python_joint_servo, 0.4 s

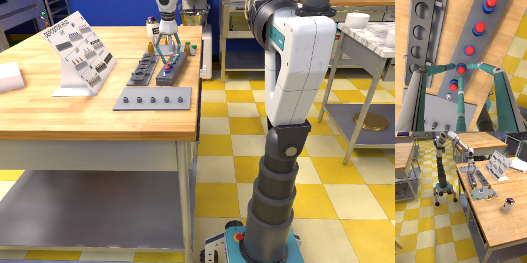R joints -4 130 -40 97 -50 46 -1, 368 -623 966, 4 -11 -99, -95 31 -7, 34, tips 0 -23 200, 20 12 199, -20 11 199. Torso joints 360. Base. Camera 280 666 1438, -2 -83 -56, -100 4 -2
arm.servo_j([-0.071, 2.266, -0.691, 1.695, -0.875, 0.795, -0.011])
arm.gripper.move(0.034)
arm.move_thumb(0.000, -0.023, 0.200)
arm.move_index(0.020, 0.012, 0.199)
arm.move_middle(-0.020, 0.011, 0.199)
torso.move(0.360)
base.move(0.000, 0.000, 0.000)

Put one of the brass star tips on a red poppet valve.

arm.servo_j([-0.018, 2.305, -0.690, 1.688, -0.845, 0.868, -0.036])
arm.move_middle(-0.019, 0.011, 0.199)
